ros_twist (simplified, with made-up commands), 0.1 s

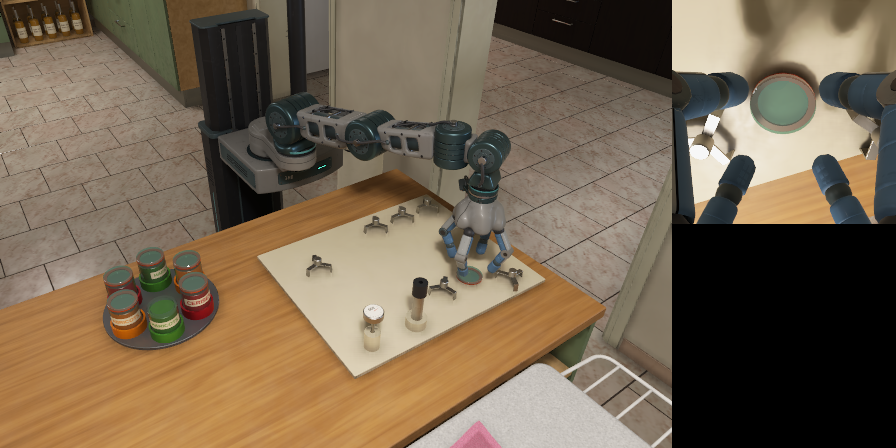R 760 113 68, 3 0 -100, 93 36 3, 72, tips 0 -46 157, 46 0 157, 0 45 157, -46 0 157. Base. Camera 1382 -676 847, -67 46 -58, 56 83 0

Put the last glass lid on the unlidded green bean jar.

twist: {linear: {x: -0.005, y: 0.000, z: -0.102}, angular: {x: 0.00, y: 0.00, z: 0.00}}
gripper: {position: 0.073}
thumb: {thumb_x: 0.000, thumb_y: 0.000, thumb_z: 0.000}
index: {index_x: 0.000, index_y: 0.000, index_z: 0.000}
middle: {middle_x: 0.000, middle_y: 0.000, middle_z: 0.000}
ring: {ring_x: 0.000, ring_y: 0.000, ring_z: 0.000}
cmd_vel: {linear: {x: 0.000, y: 0.000}, angular: {z: 0.00}}
